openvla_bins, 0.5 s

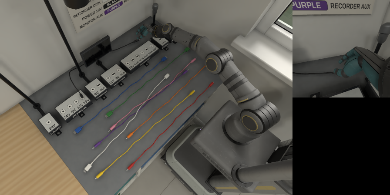R -49 -357 1068, -75 39 54, -17 -90 41, 12, tips 13 22 104, 13 56 105, 5 37 62. Base. Camera 1655, 5 -44 -90

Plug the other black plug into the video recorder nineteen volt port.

123 137 153 128 128 128 38 128 128 128 128 128 128 128 128 128 128 128 128
